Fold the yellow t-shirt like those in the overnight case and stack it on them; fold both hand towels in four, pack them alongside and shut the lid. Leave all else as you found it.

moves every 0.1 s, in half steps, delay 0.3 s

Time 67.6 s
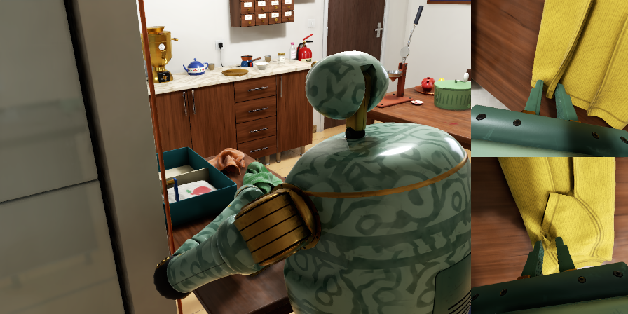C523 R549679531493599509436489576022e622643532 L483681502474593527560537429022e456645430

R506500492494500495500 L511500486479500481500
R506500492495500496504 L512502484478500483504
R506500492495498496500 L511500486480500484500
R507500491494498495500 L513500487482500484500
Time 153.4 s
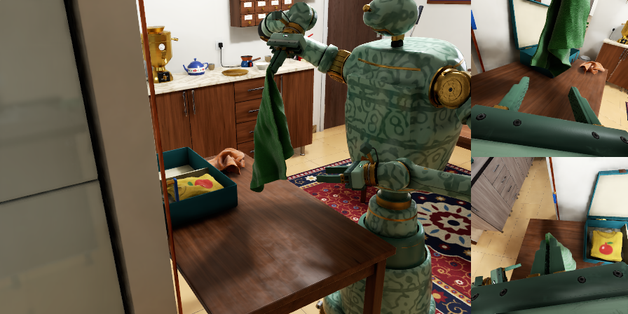C523 R519560557449564443425500566004e527539656 L554633526415519548550508586069e667622469

hold
hold
hold
hold
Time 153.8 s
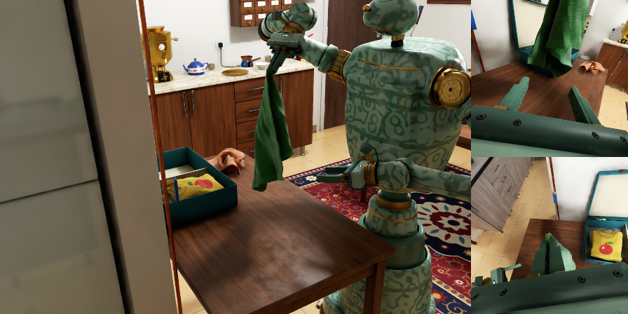C523 R519560557449564443425500566004e527539656 L554633526415519548550508586069e667622469

hold
hold
hold
hold
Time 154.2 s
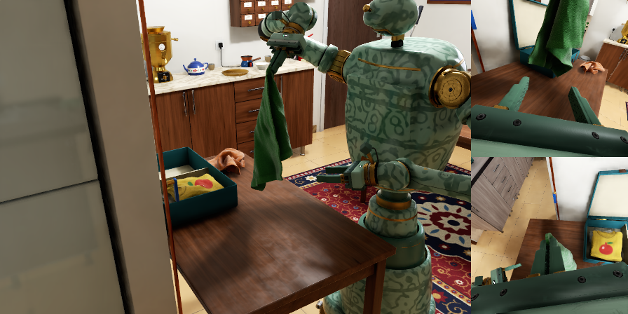C523 R519560557449564443425500566004e527539656 L554633526415520548550508586069e667622469

hold
hold
hold
hold
